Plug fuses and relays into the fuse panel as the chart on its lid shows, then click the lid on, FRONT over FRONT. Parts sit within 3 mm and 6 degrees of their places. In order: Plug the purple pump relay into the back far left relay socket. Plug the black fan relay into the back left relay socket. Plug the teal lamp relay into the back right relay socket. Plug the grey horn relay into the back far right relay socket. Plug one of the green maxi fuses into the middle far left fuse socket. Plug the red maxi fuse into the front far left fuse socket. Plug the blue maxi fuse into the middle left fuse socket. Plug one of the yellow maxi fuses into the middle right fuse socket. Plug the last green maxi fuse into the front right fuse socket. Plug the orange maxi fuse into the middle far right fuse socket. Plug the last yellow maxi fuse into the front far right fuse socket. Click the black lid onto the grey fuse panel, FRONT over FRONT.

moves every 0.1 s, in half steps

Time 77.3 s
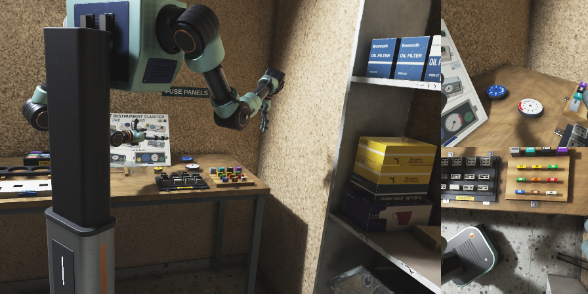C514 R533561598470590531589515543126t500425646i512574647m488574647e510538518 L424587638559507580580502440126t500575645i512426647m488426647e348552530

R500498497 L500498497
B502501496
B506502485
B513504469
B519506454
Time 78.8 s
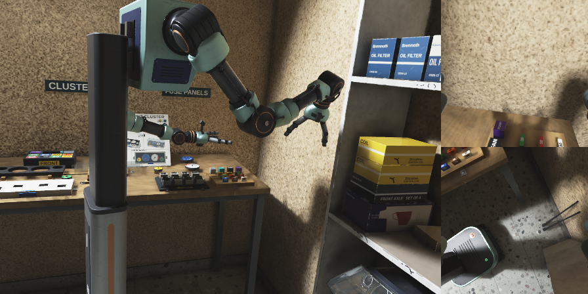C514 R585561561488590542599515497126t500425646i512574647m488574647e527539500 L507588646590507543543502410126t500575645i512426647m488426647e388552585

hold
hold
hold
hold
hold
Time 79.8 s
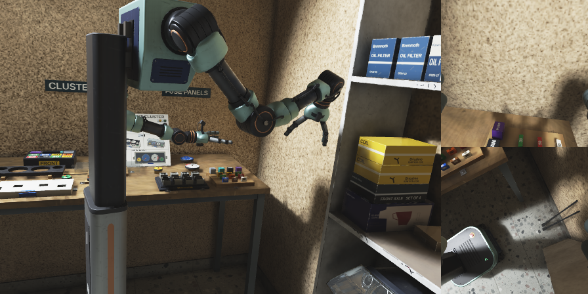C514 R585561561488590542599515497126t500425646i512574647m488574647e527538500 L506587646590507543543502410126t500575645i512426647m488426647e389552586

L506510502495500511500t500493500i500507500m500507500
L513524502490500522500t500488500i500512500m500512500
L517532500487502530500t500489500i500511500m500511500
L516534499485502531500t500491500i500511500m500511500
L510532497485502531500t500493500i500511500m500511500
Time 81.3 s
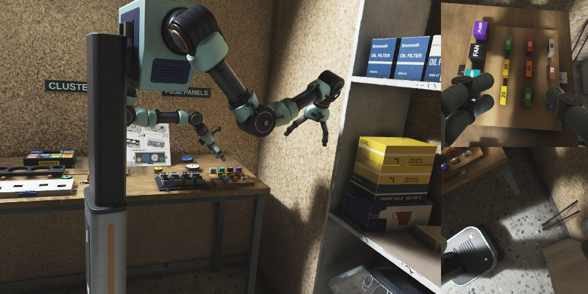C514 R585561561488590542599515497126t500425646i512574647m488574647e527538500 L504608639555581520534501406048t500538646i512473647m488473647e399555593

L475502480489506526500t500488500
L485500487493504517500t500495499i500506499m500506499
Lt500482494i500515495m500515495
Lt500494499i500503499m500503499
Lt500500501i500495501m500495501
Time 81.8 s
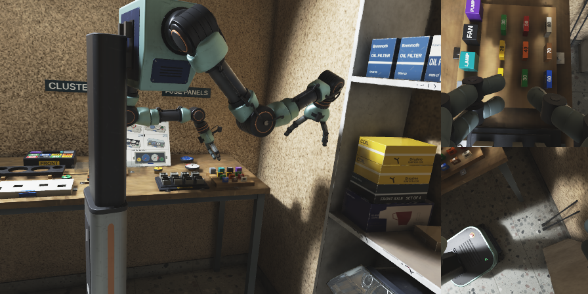C514 R585561561488590542599515497126t500425646i512574647m488574647e527538500 L501608636547587516532500405022t500522644i512482645m488482645e401555594

hold
hold
hold
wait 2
L516502516499500502500
L535510534498500506500
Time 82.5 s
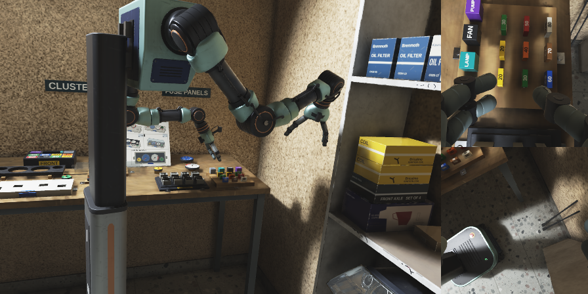C514 R585561561488590542599515497126t500425646i512574647m488574647e527538500 L502609637547587516532500405034t500526646i512475646m488475646e403556595

L556516556498500510500
L567520569496500512500
L574520576496500512500
L573522573498500510500
L567524569498498510500
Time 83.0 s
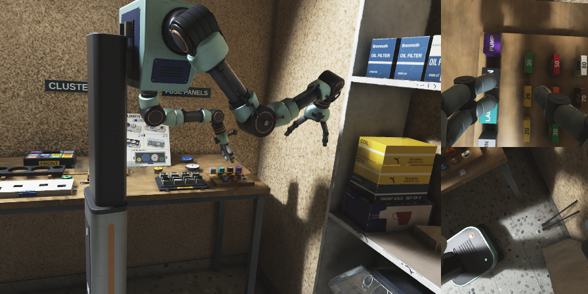C514 R585561561488590542599515497126t500425646i512574647m488574647e527538500 L520615655538592512531500405034t500526646i512475646m488475646e430555605

L559524563498498510500
L544530545497500508500
L528536527499500504500
L511528512
hold
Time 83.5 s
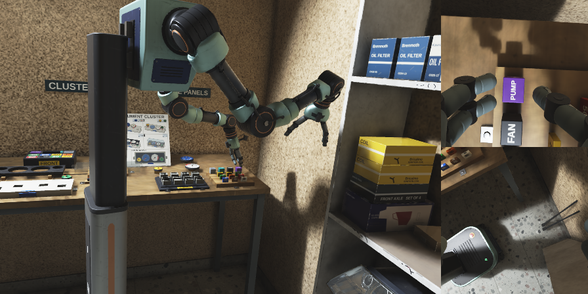C514 R585561561488590542599515497126t500425646i512574647m488574647e527539500 L531623666532594511532500405034t500526646i512475646m488475646e450547613

hold
hold
hold
hold
L497512498
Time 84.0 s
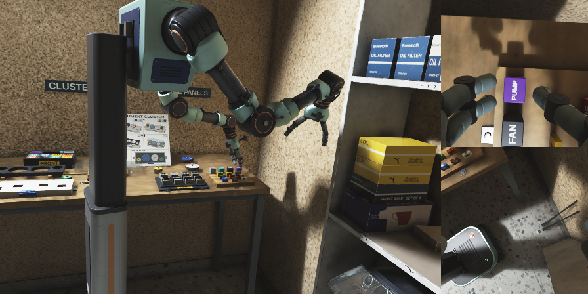C514 R585561561488590542599515497126t500425646i512574647m488574647e527539500 L530623666532594511532500405034t500526646i512475646m488475646e450547613

L497522498
L497526498500502500500
L498522496
L498514496
hold
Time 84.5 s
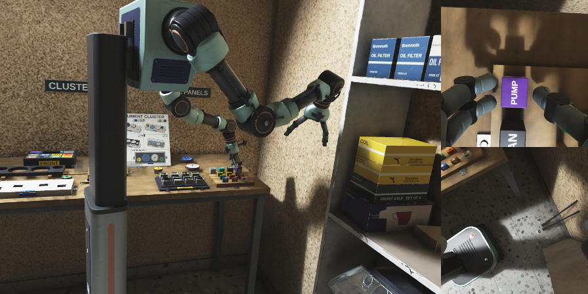C514 R585561561488590542599515497126t500425646i512574647m488574647e527539500 L530629666532594511531500405034t500526646i512475646m488475646e453545613

hold
Lt500496500i500504500m500504500
Lt500495500i500505500m500505500
Lt500495500i500505500m500505500
Lt500495500i500505500m500505500
Lt500495500i500505500m500505500
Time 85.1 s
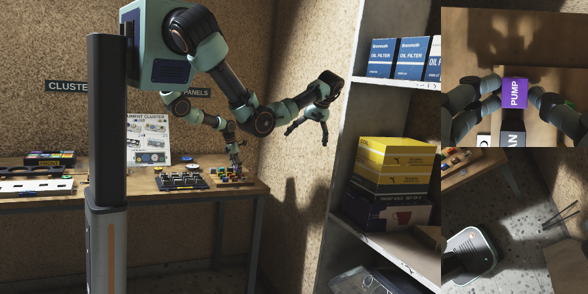C514 R585561561488590542599515497126t500425646i512574647m488574647e527539500 L530629666532594511531500405023t500521646i512480647m488480647e453545613

Lt500495500i500505500m500505500
Lt500492497i500506498m500506498
Lt500476488i500518492m500518492
Lt500462476i500530485m500529485
Lt500460472i500533482m500533482
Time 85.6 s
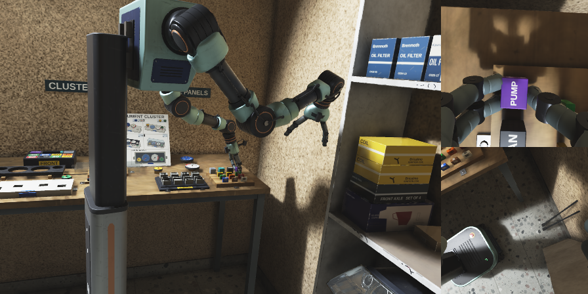C514 R585561561488590542599515497126t500425646i512574647m488574647e527539500 L530629666532594511531500405017t500517645i512483646m488483646e453545613

L498492499t500460473i500534482m500534482
L498472499
L495450497
L484442491
L469444485
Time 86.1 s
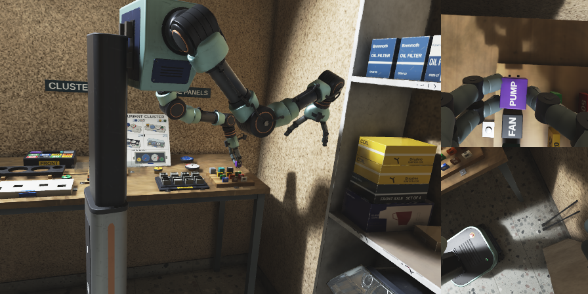C514 R585561561488590542599515497126t500425646i512574647m488574647e527539500 L528620665533594511531500405017t500516644i512483646m488483646e448548612

L438466474
L412488463
L399502456502500501500
L399502456
L399500456
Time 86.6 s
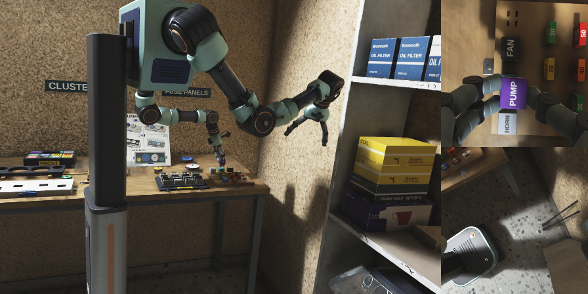C514 R585561561488590542599515497126t500425646i512574647m488574647e527539500 L505618656532594512531502405017t500516644i512483646m488483646e422554607

L401500457
L400502454500500500500
L402502456
L401502457502500501500
L399500456
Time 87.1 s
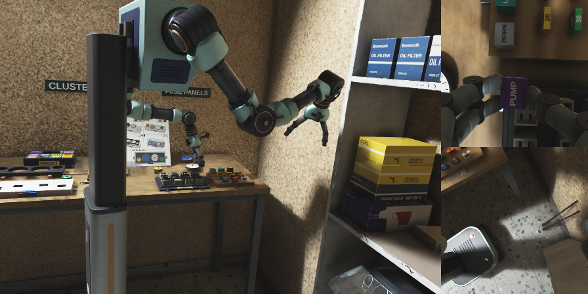C514 R585561561488590542599515497126t500425646i512574647m488574647e527538500 L479618644532594513531502405017t500516644i512483646m488483646e392548605

L399500456
L399502456
L400502454500498500500
L399500456502498501500
L401500457t500462474i500534481
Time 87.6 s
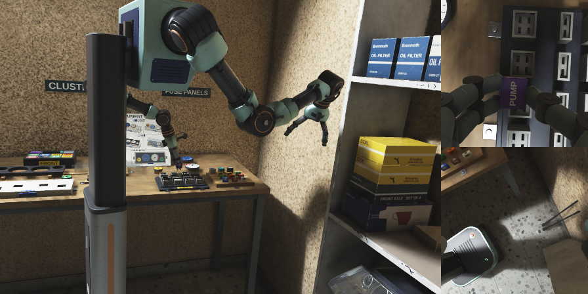C514 R585561561488590542599515497126t500425646i512574647m488574647e528538500 L452619633531594514532503405017t500516644i512483646m488483646e367529609

L405502458
L425508464
L447514475
L472510488
hold
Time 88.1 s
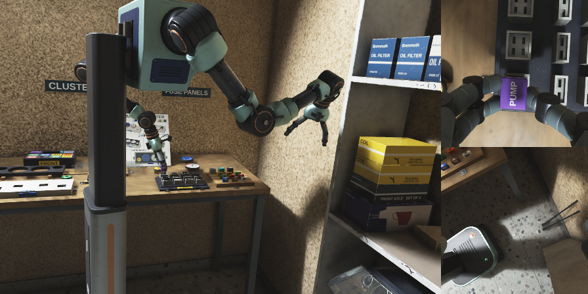C514 R585561561488590542599515497126t500425646i512574647m488574647e528538500 L438621627531594514532503405017t500516644i512483646m488483646e359516610

hold
hold
hold
hold
L501502496502500501500
L502506494
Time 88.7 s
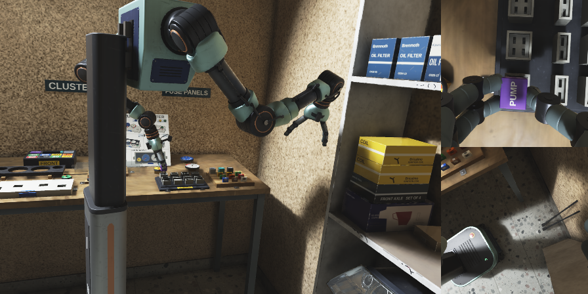C514 R585561561488590542599515497126t500425646i512574647m488574647e528538500 L438622627531594514532504405017t500516644i512483646m488483646e359516610

L502508494
L499510494
L498510496
L498510499
L500510500
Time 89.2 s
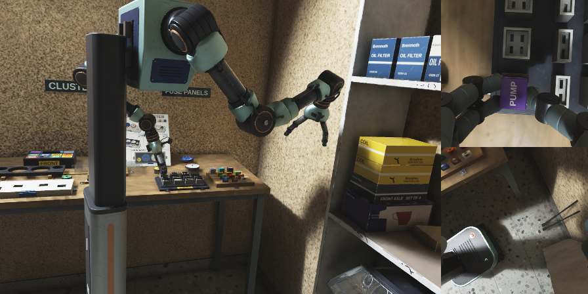C514 R585561561488590542599515497126t500425646i512574647m488574647e528538500 L438624626531594514532504405017t500516644i512483646m488483646e359520605

L500512497t500462475m500534481
L498514499
L497514498
L497518498
L498522499t500461474i500534483m500533483
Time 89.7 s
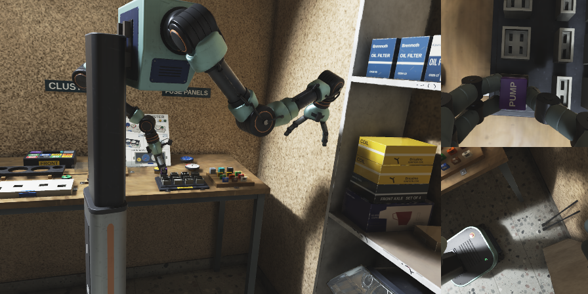C514 R585561560488590542599515497126t500425646i512574647m488574647e528538501 L438626626531594515532505405017t500516644i512482646m488482646e359522603

L497524500
L497522500
L497528500
L499500502500500500500
hold
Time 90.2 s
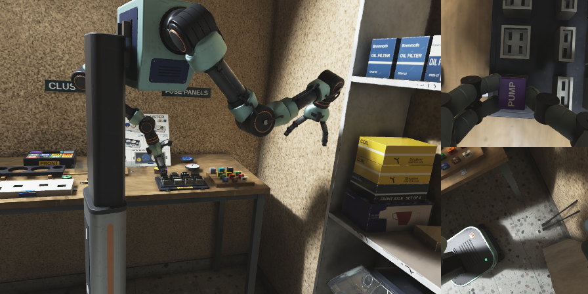C514 R585561560488590542599515497126t500425646i512574647m488574647e528538500 L438626626531594516532506405017t500515644i512481646m488482646e360523602

L499502502497500500500
L500500500
hold
hold
L498502499t500467479i500530486m500530486
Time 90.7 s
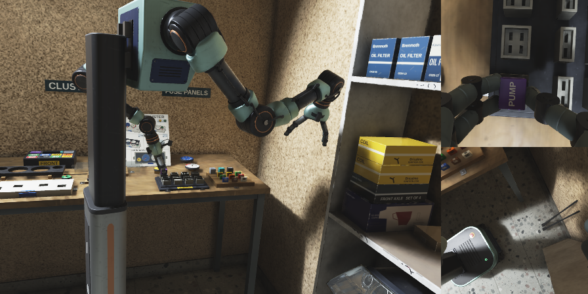C514 R585561560488590542599515497126t500425646i512574647m488574647e528538500 L438627626531594515532505405017t500516644i512482646m488482646e360523602

Lt500485494i500513496m500513496
L498504499t500501500i500500501m500499500
Lt500502500i500498500m500498500
L498500499t500503500i500497500m500497500
L497494500t500503500i500497499m500497500
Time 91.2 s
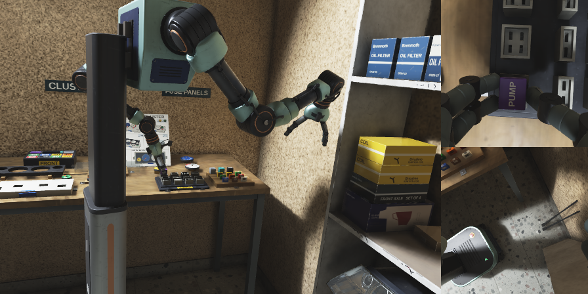C514 R585561561488590542599515497126t500425646i512574647m488574647e528538500 L438627626531594515532504405023t500519644i512479647m488479646e360523602

L499474502m500498500
L506456502t500503500i500497500m500498500
L530456509t500504500
L559468524t500504501m500498500
L581484535t500503501
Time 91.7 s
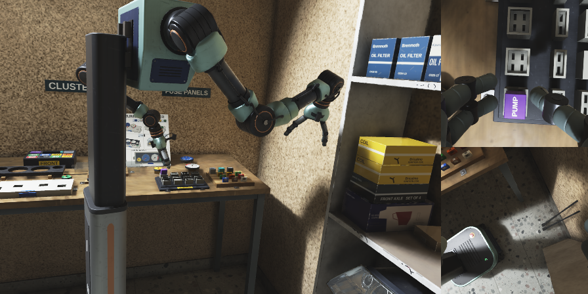C514 R585561561488590542599515497126t500425646i512574647m488574647e528538500 L445619629531594515532504405031t500524644i512476646m488476646e361519611

L590494539498500499500
L596496540
L596498540
L595498539
L593498538498502499500
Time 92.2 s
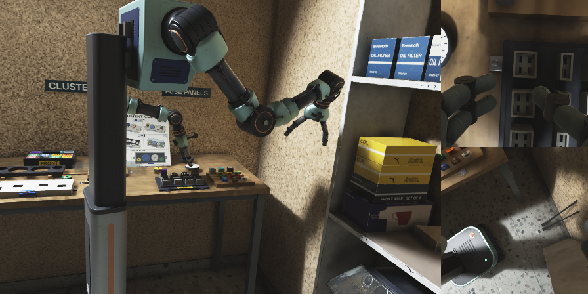C514 R585561561488590542599515497126t500425646i512574647m488574647e527538500 L469618640531594514532503405033t500525645i512475646m488475646e379541606

L593498541
L593498541
L593496541
L595496542500500500500
L593498541498500499500
